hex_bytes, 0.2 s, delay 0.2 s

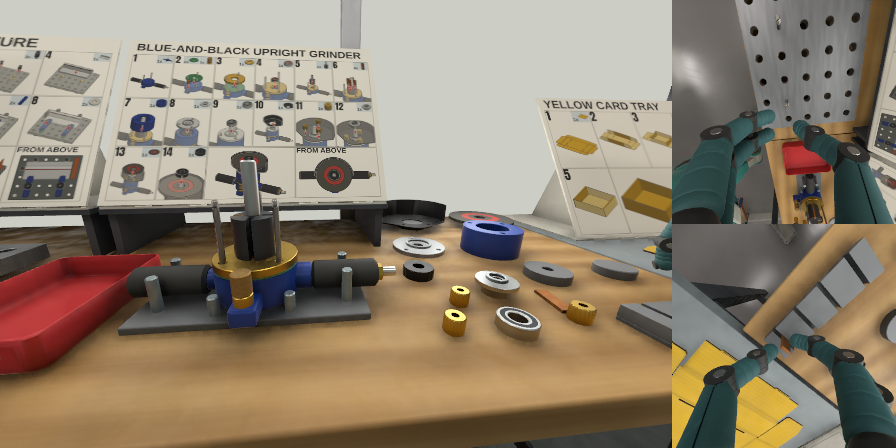R 397 103 189, 0 100 0, -79 0 61, 37, tips 0 -15 146, 12 15 147, -12 64 147. L -479 -46 132, 0 100 0, 7 0 100, 19, tips 0 19 145, 12 -18 146, -12 -18 147. Base. Head -6 16. Camera 149, 0 27 96, 100 0 0

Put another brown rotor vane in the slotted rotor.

800800800800800800C7280081E7F48007ED7F3800800800800800800800800800D8B800800800800800800800800800800800800800800
